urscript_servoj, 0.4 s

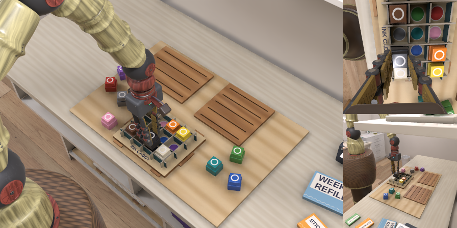R joints 28 7 45 104 -1 23 -85, 418 -205 920, 0 -1 -100, 85 -53 0, 29. Torso joints 305. Base. Camera -449 -526 2109, 61 18 -77, 20 -98 -7
servoj([0.4859, 0.1254, 0.7883, 1.8158, -0.0119, 0.4049, -1.4833])
rq_move(198)
set_torso([0.305])
set_base([0.000, 0.000, 0.0000])

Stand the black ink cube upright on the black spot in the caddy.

servoj([0.4973, 0.1396, 0.7924, 1.8066, 0.0181, 0.4000, -1.5133])
rq_move(209)
set_base([0.000, 0.000, 0.0002])
